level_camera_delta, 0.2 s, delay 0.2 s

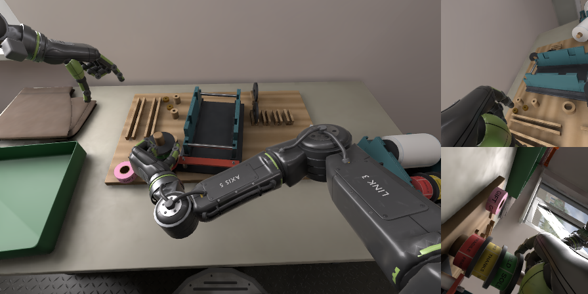R -152 418 337, 14 20 97, -99 -1 14, 46, tips 15 6 124, 15 90 125, 6 45 63, -10 43 56, -22 42 51. L -301 333 462, 19 98 3, -71 16 -69, 59, tips 15 5 124, 15 -94 126, 6 -43 74, -10 -40 66, -21 -39 59. Base. Head 0 52. Camera 545, 0 78 62, 100 0 0

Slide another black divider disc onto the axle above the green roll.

R499487492500500500512t500491500i500507500m500499507r500497503l501497503 L513555440482523498494t500496502i500506500m500500500r500500500l500500500 B500500500
